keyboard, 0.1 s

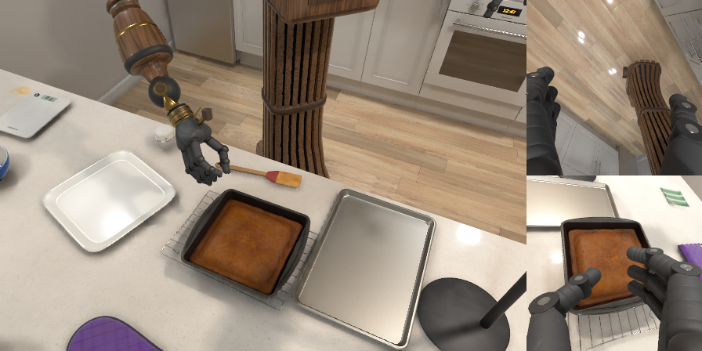R -109 709 665, 56 53 -63, -57 -30 -76, 30, tips 0 -25 143, 23 23 146, 0 23 146, -23 23 146. L 663 497 1064, 0 100 0, -94 0 -33, 126, tips 0 76 145, 23 -74 147, 0 -74 147, -23 -74 147. Camera 1818, 0 74 68, 100 0 0

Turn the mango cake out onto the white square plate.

R> a1 f2 i1 e2 l1 z8
